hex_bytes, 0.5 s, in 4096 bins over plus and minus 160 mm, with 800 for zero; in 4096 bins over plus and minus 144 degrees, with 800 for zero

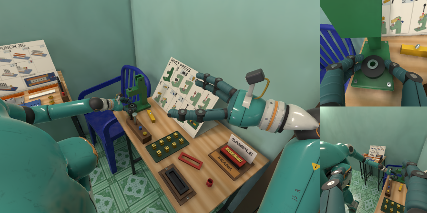R 70 217 309, -85 7 52, 51 -3 86, 126, tips 0 -75 146, 12 74 147, -12 74 147. L -170 634 783, 65 50 58, 59 14 -79, 48, tips 0 33 146, 12 -30 146, -12 -35 147. Base. Camera 670, 0 63 77, 100 0 0

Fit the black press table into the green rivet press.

80080080080080080000080080080080080080080080080080180674780080080084B8008768068007A0801800783806800800800
